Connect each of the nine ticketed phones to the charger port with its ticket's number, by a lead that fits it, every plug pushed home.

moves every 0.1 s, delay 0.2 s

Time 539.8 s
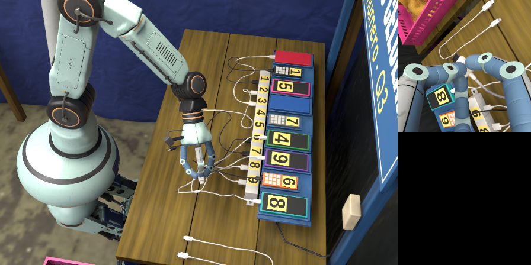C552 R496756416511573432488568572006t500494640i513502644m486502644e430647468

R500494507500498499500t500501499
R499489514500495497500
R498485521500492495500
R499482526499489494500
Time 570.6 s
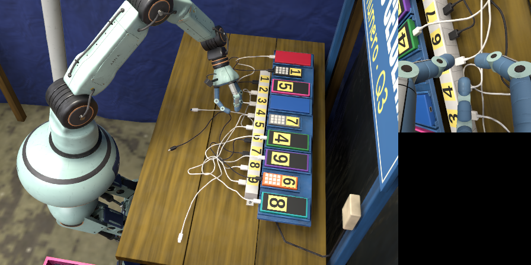C552 R525784504522571434478570568029t500477646i520511647m480511646e464680507

R492498507499526501500
R492499507499526501500
R492500508500526500500
R492500507500526500500
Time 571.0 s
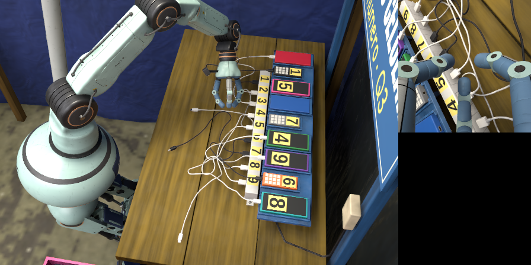C552 R520783507494571430506570571029t500477646i520511647m480511646e469688509

R492500506500526500500
R492501506500526500500
R491502507499527500500
R491502507499527500500
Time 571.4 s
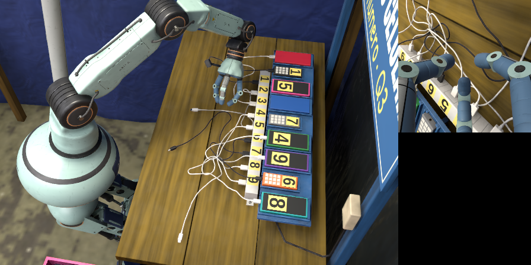C552 R516783510468571438533570563029t500477646i520511647m480511646e474695508

R491503506500526501500
R490504506500526501500
R490505506500527500500
R490505506500527500500
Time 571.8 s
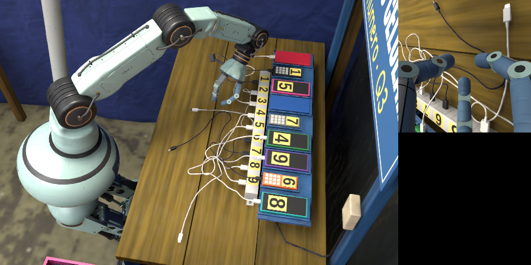C552 R511785514443571458557571542029t500477646i520511647m480511646e479700505

R490506505500526500500
R489508506500526500500
R489510506500525500500
R490511504501522500500
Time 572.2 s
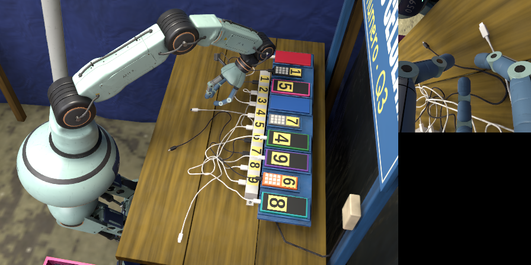C552 R506788518431571483569571516029t500477646i520511647m480511646e481699499

R491511503501519500500
R493511502500514500500
R494511502500508500500
R496508501
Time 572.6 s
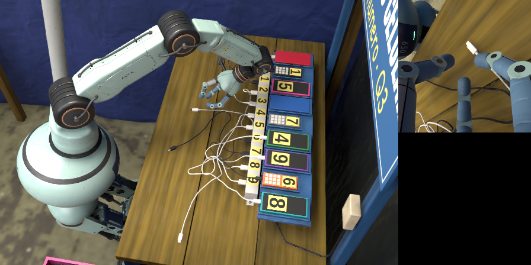C552 R502792520429571503571571497029t500477646i520511647m480511646e481696494

R499503500500501500500
hold
hold
R494506499500499500500
